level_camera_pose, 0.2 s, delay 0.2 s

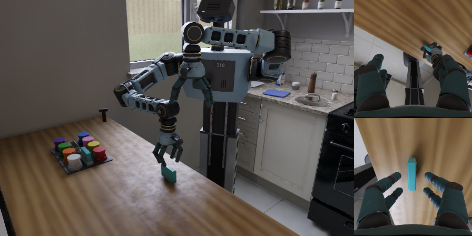R -38 554 984, -1 100 1, -81 0 -59, 45, tips 19 -31 131, 19 31 131, -19 31 131, -19 -31 131. L 49 270 889, 0 100 0, -93 0 37, 112, tips 19 66 131, 19 -66 131, -19 -66 131, -19 66 131. Base. Camera 648, 0 35 94, 100 0 0
R491639496499600501419500441045t500500500i500500500m500500500r500500500 L512568472500600500407500537112t500500500i500500500m500500500r500500500 B500500500

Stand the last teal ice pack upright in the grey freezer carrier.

R493641495500600500419500442046
